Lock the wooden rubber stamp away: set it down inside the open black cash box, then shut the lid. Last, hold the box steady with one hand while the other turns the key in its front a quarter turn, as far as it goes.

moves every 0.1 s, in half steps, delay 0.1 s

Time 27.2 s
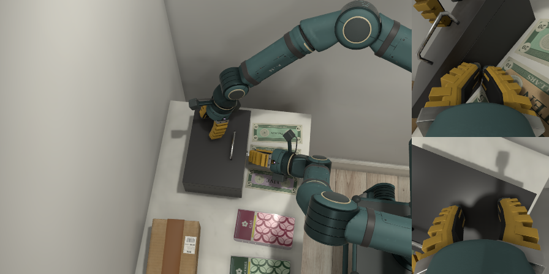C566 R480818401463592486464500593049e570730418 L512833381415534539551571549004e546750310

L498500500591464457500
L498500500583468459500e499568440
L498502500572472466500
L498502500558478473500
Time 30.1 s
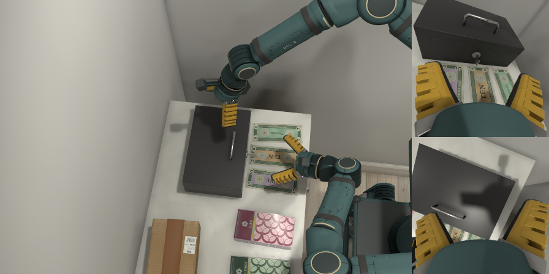C566 R487797404463592486464500593087e579713422 L529820373415534539535481592087e544767283

hold
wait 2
L502500500
hold
hold
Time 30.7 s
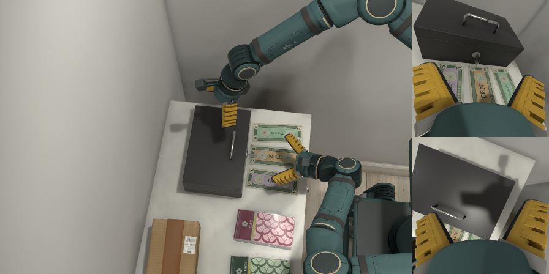C566 R487797404463592486464500593087e579713422 L529820373415534540535481592087e544767283

hold
hold
hold
hold
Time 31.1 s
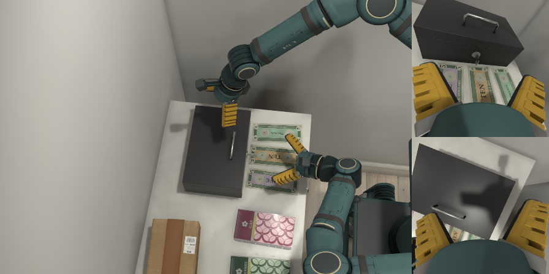C566 R487797404463592486464500593087e579713422 L529820373415534540535481592087e544767283

hold
hold
hold
hold
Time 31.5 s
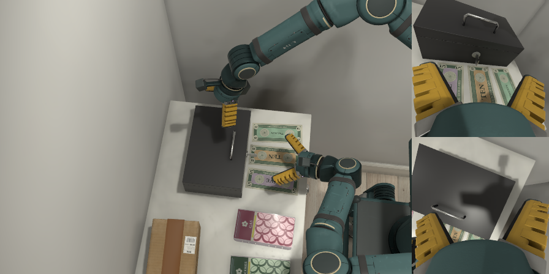C566 R487797404463592486464500593087e579713422 L529820373415534540535481592087e544767283

done
